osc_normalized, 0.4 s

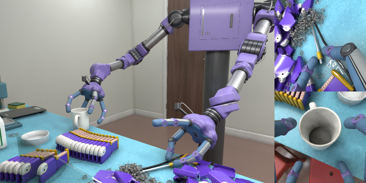R 624 -593 808, 66 6 -75, -46 -75 -47, 137, tips 0 -78 179, 79 0 179, 0 79 179, -79 0 179. L 832 -113 771, 64 -53 -56, -64 -76 0, 18, tips 0 18 178, 146 0 157, 0 -20 179, -141 0 162. Camera 1426 -2 1100, -92 -36 -18, -36 93 -1

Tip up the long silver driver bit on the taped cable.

[0.000, 0.000, 0.000, 0.000, 0.000, 0.000, -0.41, 0.000, 0.000, 0.000, 0.000, 0.000, 0.000, 0.000, 0.000, 0.000, 0.000, 0.000, 0.000, 0.009, 0.006, -0.023, -0.016, 0.000, 0.058, 0.82, 0.000, 0.000, 0.000, 0.000, 0.000, 0.000, 0.000, 0.000, 0.000, 0.015, 0.000, 0.010]
